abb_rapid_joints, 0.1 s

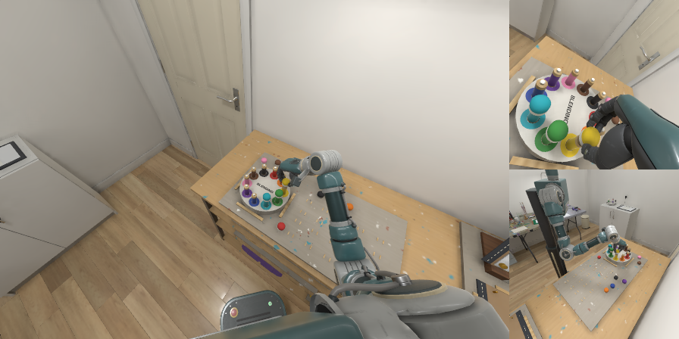R joints 9 20 6 111 38 -87 -24, 499 -218 140, 0 0 -100, 87 50 0, 23, tips 16 27 124, 23 64 125, 6 65 125, -10 43 56, -22 42 51. Torso joints 861. Base. Camera 127 -18 716, 62 -12 -78, -19 -98 0
MoveAbsJ [8.9,20.2,5.9,111.0,38.3,-87.1,-23.7], vmax, fine, tool0;
g_MoveTo 23.0;
Set_thumb [15.6,26.5,124.1];
Set_index [23.4,64.3,125.3];
Set_middle [5.6,64.8,125.0];
Set_ring [-10.2,42.7,56.0];
Set_little [-21.7,41.5,50.8];
Set_torso [860.6];
Set_base [0.0,0.0,0.0];

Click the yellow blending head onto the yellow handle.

MoveAbsJ [8.4,20.0,6.1,111.0,38.4,-86.4,-24.0], vmax, fine, tool0;
g_MoveTo 8.0;
Set_thumb [16.6,44.0,119.1];
Set_index [22.3,56.3,123.3];
Set_middle [5.7,56.8,122.0];
Set_ring [-10.3,43.3,56.0];
Set_little [-21.3,41.5,50.7];
